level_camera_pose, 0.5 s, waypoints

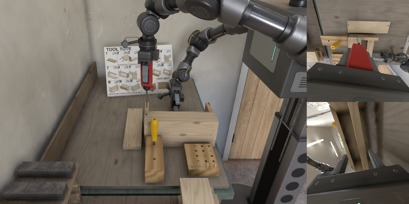R 125 645 1031, 0 9 -100, -1 100 9, 62. L -24 403 886, -3 100 2, 19 -1 98, 42. Base. Camera 741, 0 51 86, 100 -1 0
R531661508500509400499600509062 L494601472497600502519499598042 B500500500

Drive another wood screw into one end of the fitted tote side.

L493601472497600501519499598032
